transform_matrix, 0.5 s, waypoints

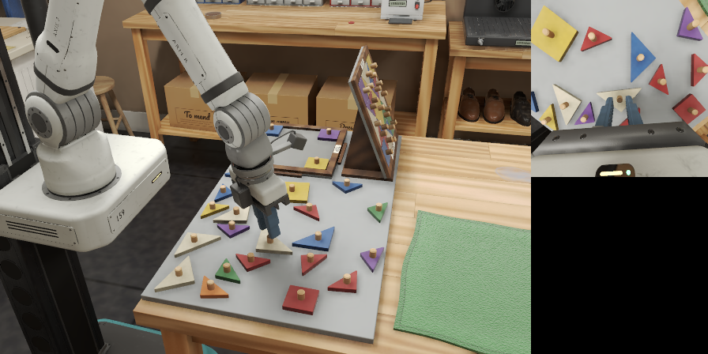R 506 -66 955, 11 13 -99, 78 -63 1, 22. Base. Camera 752 -755 1504, -29 80 -52, 95 31 -5
matrix: 0.617 0.779 0.111 0.506 0.768 -0.627 0.129 -0.066 0.170 0.006 -0.985 0.955; gripper: 0.022
base: 0.000 0.000 0.000

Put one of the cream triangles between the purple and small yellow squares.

matrix: 0.617 0.779 0.111 0.506 0.769 -0.627 0.128 -0.066 0.169 0.007 -0.986 0.938
